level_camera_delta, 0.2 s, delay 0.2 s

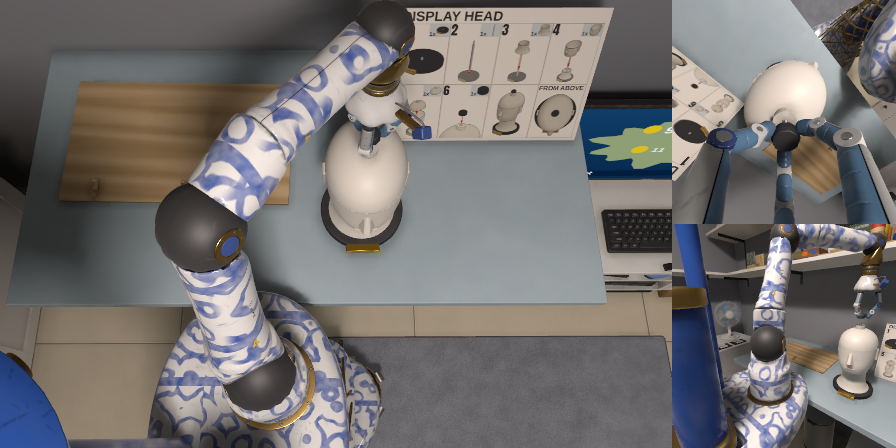R 58 862 461, -1 100 -2, -97 -1 -25, 28, tips 0 -19 146, 20 12 146, -19 11 146. Base. Camera 1213, 0 94 33, 100 0 0

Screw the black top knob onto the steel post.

R501517500500500500485t500510496i488492494m512492494
